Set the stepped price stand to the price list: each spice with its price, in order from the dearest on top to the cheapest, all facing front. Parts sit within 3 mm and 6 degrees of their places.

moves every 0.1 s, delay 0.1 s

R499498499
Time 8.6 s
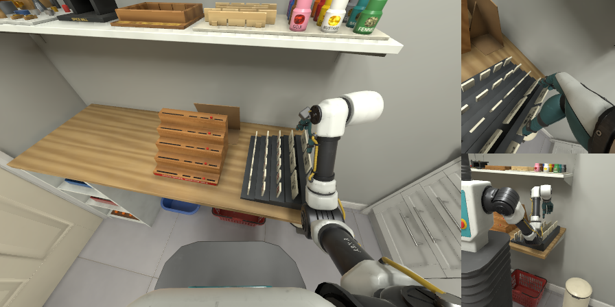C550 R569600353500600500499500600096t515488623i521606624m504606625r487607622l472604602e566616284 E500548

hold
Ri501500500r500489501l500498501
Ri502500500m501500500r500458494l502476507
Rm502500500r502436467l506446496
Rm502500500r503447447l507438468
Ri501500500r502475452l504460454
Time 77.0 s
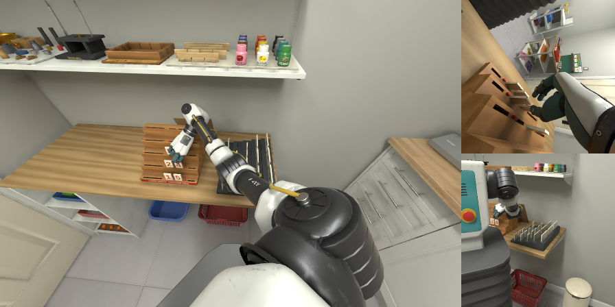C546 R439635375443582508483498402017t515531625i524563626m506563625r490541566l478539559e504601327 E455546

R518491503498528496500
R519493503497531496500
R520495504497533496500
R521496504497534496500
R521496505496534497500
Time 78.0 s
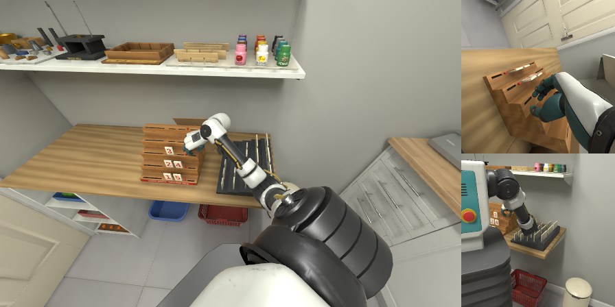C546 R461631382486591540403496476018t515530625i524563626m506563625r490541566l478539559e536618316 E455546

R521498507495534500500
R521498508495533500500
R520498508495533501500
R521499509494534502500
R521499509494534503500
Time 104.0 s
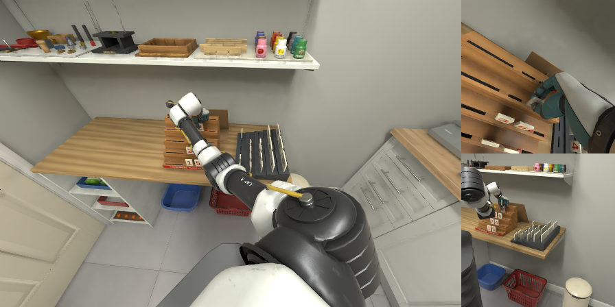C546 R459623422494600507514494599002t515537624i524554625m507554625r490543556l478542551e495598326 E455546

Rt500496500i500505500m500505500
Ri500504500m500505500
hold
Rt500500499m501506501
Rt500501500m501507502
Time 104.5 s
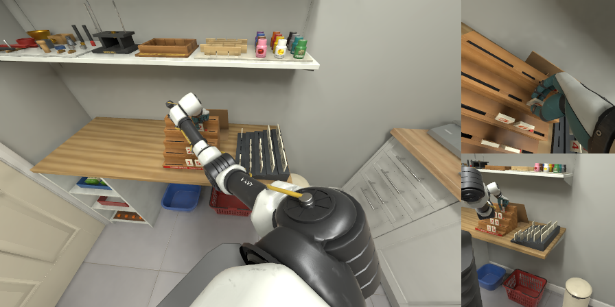C546 R459623422493600507514494599009t515533624i524559625m507554623r490543556l478542551e495598326 E455546

Rm501509502
R501498500
R501495500m500510503
R502490501m500511503
R503481501
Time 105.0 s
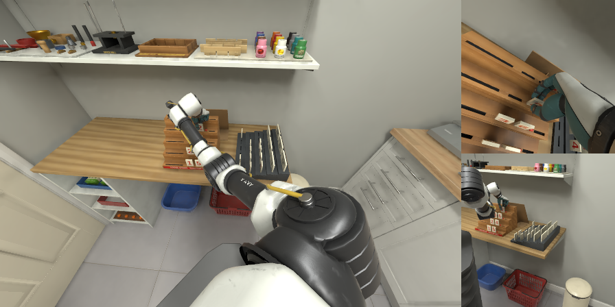C546 R459622422494600507514494599009t515533624i524559625m507556623r490543556l478542551e495598326 E455546

R504474500500502500500t500497500i500503500m501513503r500499501l500499501
R511473499500507501500i500504500m500512502r500497503l500499504
R520477497501512501500m500502500r500498506l500499503
R534484495502519502500m499495499r500499504l501499506
R545492494504525502500r500500503l501499504
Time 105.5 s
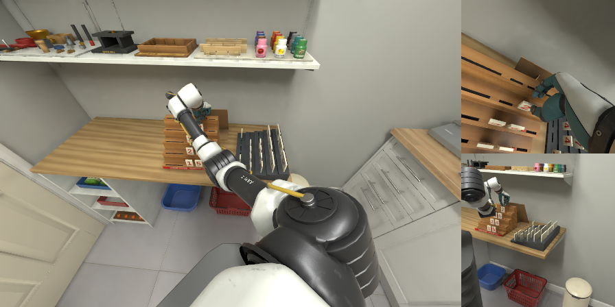C546 R463613421493599507522494597021t515531624i524562625m507570626r490540559l478540554e495596327 E455546

R553503494504529502500m500495499r500500502l501499504
R555513494504531502500r500500502l500500502
R554520496504533502500i500501500m500499500r500500502
R552523498505534502500r500500502l500500501
R550526499504534503500r500500502
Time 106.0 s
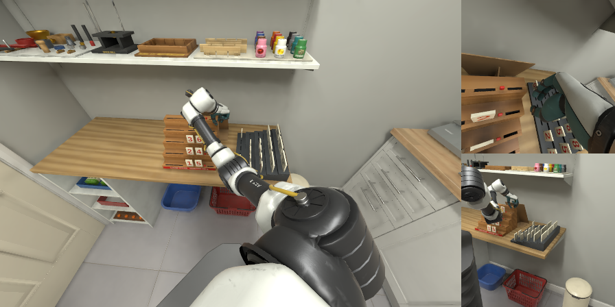C546 R488616420495598517566490575018t515531624i524563625m507563625r490540563l478539559e506604326 E455546

R550527501503533503500r500500502
R550528502503533503500
R550528503503532503500
R548528502502530503500
R545525502502528503500
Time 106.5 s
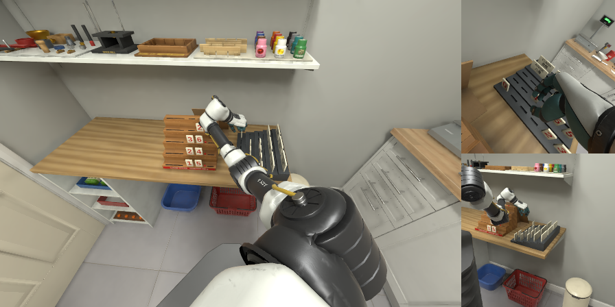C546 R513631422502597524596492527018t515531624i524564625m506563625r490540566l479539559e515604329 E455546

R536522501502522502500
R528518500502516501500
R518514499501509500500
R510509499501505500500
R504505498
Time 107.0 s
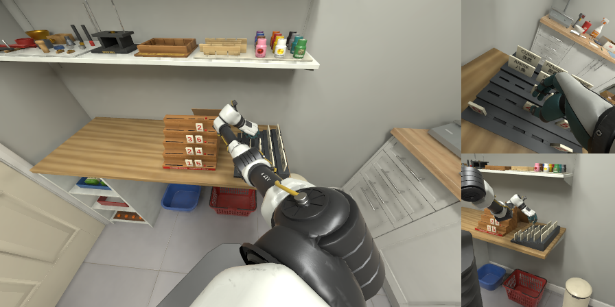C546 R530642423507596525600495492018t515531624i524564625m506563625r490540566l479539559e517599333 E455546

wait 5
R500497498
hold
hold
hold
R500504498
R500512498t500505500i500496500m500495500
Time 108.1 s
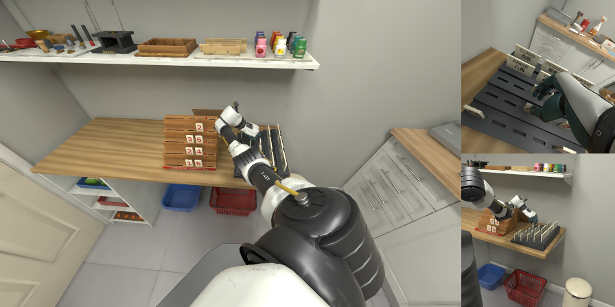C546 R531644423508596525599495491018t515531624i524564625m506563625r490540566l479539559e517598333 E455546

R499518498
R500518498t500505500m500494500
R500513498t500505500i500496500m500494500
R500508498t500504500i500496500m500494500
Rt500505500m500494500
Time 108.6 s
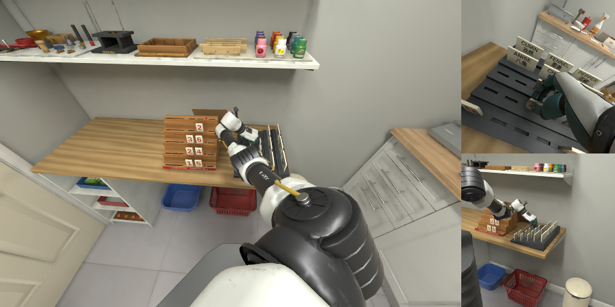C546 R531652423508596525599495491007t515536624i524559625m506557626r490540566l479539559e515597333 E455546

Rt500500499i500496500m500499499
R500498497t500500499i500496500
Ri499495500
R500494498t501505499i499500500m500496499
R500489497t501510498i499499499m499495499r500500498l500500499
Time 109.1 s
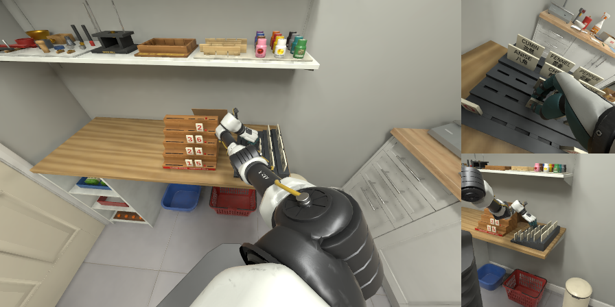C546 R531653423508596525599495491004t515536624i524554626m507555625r490540566l479539559e515597334 E455546

R497481497500499500500t502515496i499498498m499493498r500500497l501500497
R493475494500497500500i499495498m499493497
R482471491500493500500t501512496r500500497
R472470487500488500500r500500497l501500498
R461470484500483500500l500500498
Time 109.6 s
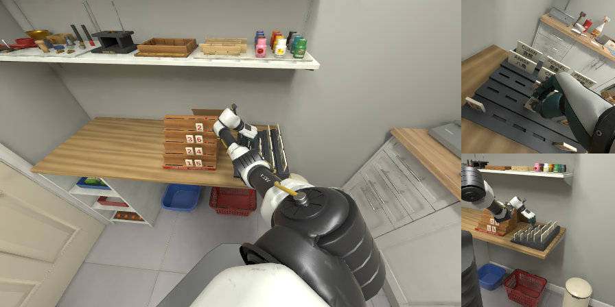C546 R528645422506596526600495495002t515538624i524556626m506554626r490540563l479539557e517601331 E455546

R455470482500480500500r500500497l500500498
R452470481500477500500l500500498
R451470482499474500500m500492496r500501497l500501498
R451471484499472500500
R451471487500470500500
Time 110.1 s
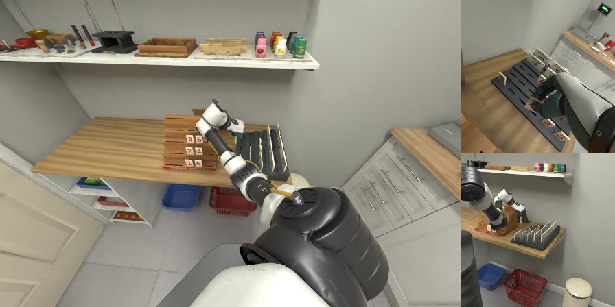C546 R503629413496597525593495535002t515538624i524556626m507554626r490540558l479540553e513611322 E455546

R450472489500468501500t500511496r499501498l500501498
R449473492500467501500
R447474496500467501500
R447476499500468500500r500502499l500501499
R446479503501469500500
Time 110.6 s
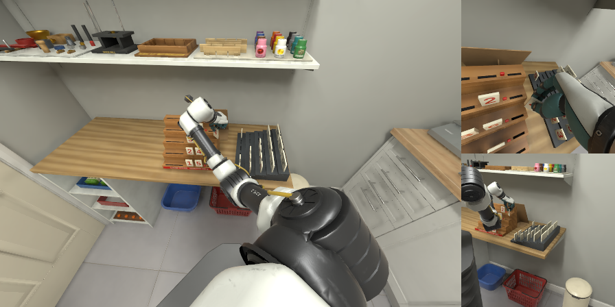C546 R480617410484597520565495576002t515538624i524555625m507554626r490541556l478541551e506611319 E455546

R446483509501470501500
R450490517501472501500
R457496524500475501500
R469503526500481501500
R479507524500487501500
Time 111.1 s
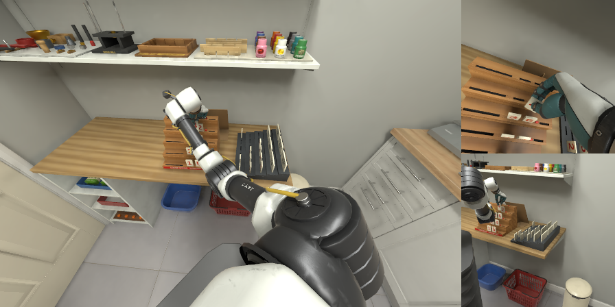C546 R454611416476597510521495598002t515538624i524555625m507554626r490543556l478542551e496601323 E455546

R490509516501493500500
R496507508501497500500
R500504502
hold
hold
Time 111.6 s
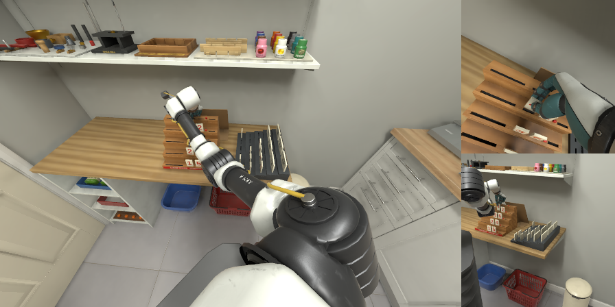C546 R448615423475597507508495600002t515538624i524555625m507554626r490543556l478542551e493595326 E455546

hold
hold
R500499499
R501499499
hold
hold
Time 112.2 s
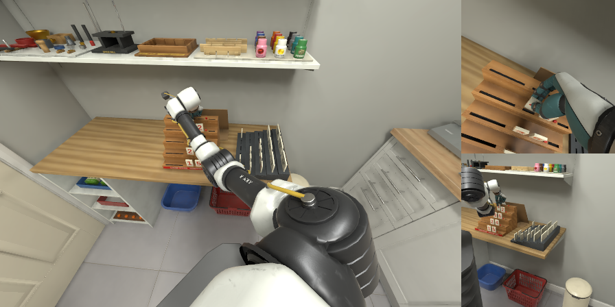C546 R448616423475597507508495600002t515538624i524555625m507554626r490543556l478542551e493595326 E455546

hold
R499498498500499500500
R498499496501496498500
R497499495501492496500t499511496m499492495
R498500494501492496500
R499499496
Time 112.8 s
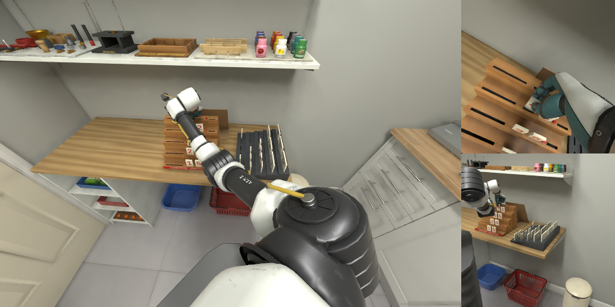C546 R448616422478597506501494600002t515538624i524555625m507553625r490543556l478542551e493595326 E455546

R500501498
R500502499
R500504498
R500505498
R500507498
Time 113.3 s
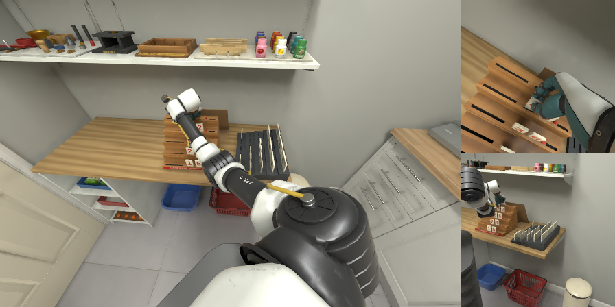C546 R447617422478597507499493600002t515538624i524555625m507553625r490543556l478542551e493596326 E455546

R500509498
R499499499500500500500
hold
R499498499
hold
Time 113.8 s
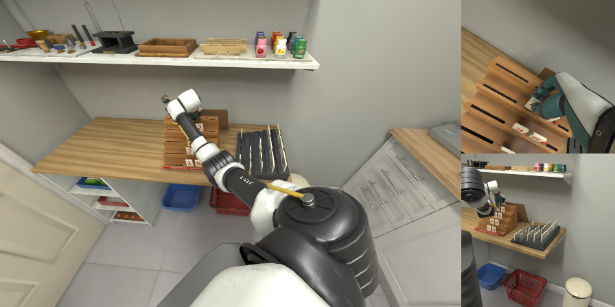C546 R447618423478597507499493600002t515537624i524554625m507553624r490543556l478542551e494596326 E455546

hold
R501497497
hold
R500495498
R500492498
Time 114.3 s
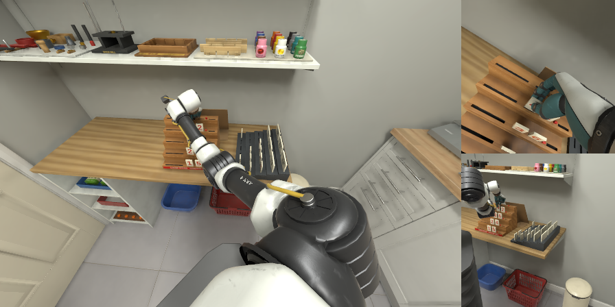C546 R447618422478597507499493600002t515537624i524554625m507553624r490543556l478542551e494596326 E455546

R500491498
hold
hold
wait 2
R499498499500500499500
R499499498
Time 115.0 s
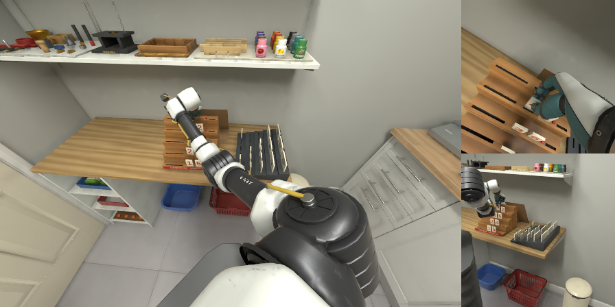C546 R447616422478597507499493600002t515537624i524554625m507553624r490543556l478542551e493596326 E455546

R499501498500499499500
R500503498
R500504498
R500504498
R500504498
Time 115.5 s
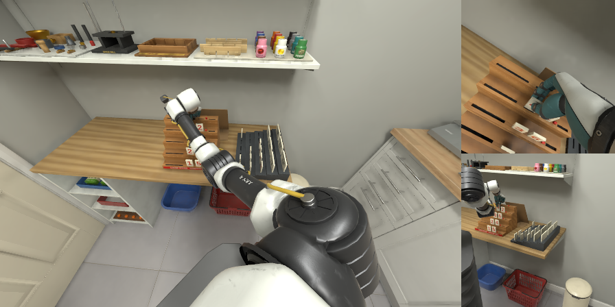C546 R447617422479598506498493600002t515537624i524554625m507553624r490543556l478542551e493596326 E455546

R500504498t500512497i499497499m498493498
R500505498
R500505498
hold
hold
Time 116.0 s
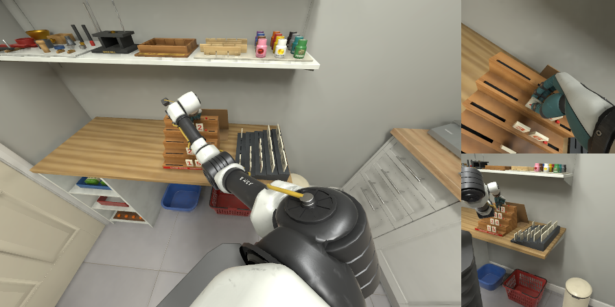C546 R447621422479598506498493600002t514537625i523555625m505553625r490543556l478542551e493597325 E455546

hold
Rt500507498i500497499m500496498
Rt500501500i500499500m500499500
Rt500498500i500502500m500502500
Rt500496500i500504500m500504500
